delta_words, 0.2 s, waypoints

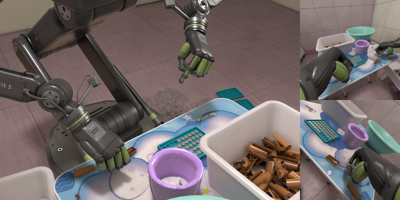R -85 605 565, 14 99 4, 83 -9 -55, 1, tips 18 34 106, 19 56 108, 6 44 70, -10 41 62, -22 40 56. L 90 489 771, -42 80 -43, -48 20 85, 0, tips 21 -44 81, 18 -48 125, 6 -44 75, -10 -40 66, -22 -39 60. Camera 624, 0 59 81, 100 0 0

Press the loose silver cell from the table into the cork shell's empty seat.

R down 2 tipaway 8 cw 3 tipright 4 close 1t500502499i501497499m500500499r500499500l500500500 L right 0t500500500i500500500m500500500r500500500l500500501
